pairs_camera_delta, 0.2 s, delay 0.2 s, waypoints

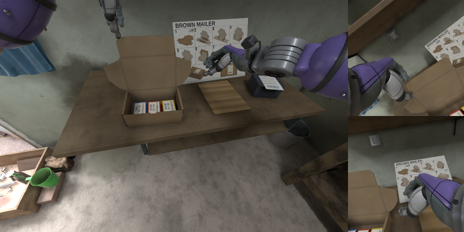R 122 -175 474, -67 26 70, 18 -85 49, 36, tips 15 21 124, 21 72 126, 4 72 125, -12 73 122. L -159 -251 368, -3 44 90, 10 90 -43, 36, tips 15 -21 124, 21 -72 125, 4 -72 125, -12 -73 121. Base. Camera 1248, 0 -67 -74

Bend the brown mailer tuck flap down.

R: position x=-19 y=-38 z=+14 rotation rx=-7.3 ry=-8.6 rz=+13.1 grip=+1 thumb thumb_x=+0 thumb_y=+0 thumb_z=+0 index index_x=+0 index_y=+0 index_z=+0 middle middle_x=+0 middle_y=+0 middle_z=+0 ring ring_x=+0 ring_y=+0 ring_z=+0 | L: position x=+34 y=-18 z=+26 rotation rx=+1.1 ry=-0.8 rz=-0.9 grip=-1 thumb thumb_x=+0 thumb_y=-1 thumb_z=+0 index index_x=+0 index_y=+1 index_z=+0 middle middle_x=+0 middle_y=+0 middle_z=+0 ring ring_x=+0 ring_y=+0 ring_z=+0 | base forward=+0 left=+0 turn_left=+0.0
